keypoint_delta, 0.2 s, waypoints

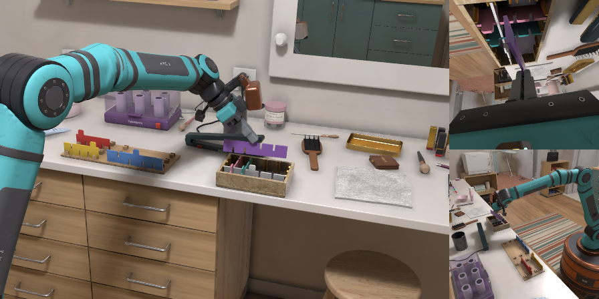R 96 560 1338, 66 74 -7, 11 0 99, 3. Camera 690, 1 41 91, 100 -3 0

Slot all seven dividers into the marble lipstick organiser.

R510507510492500478497500468
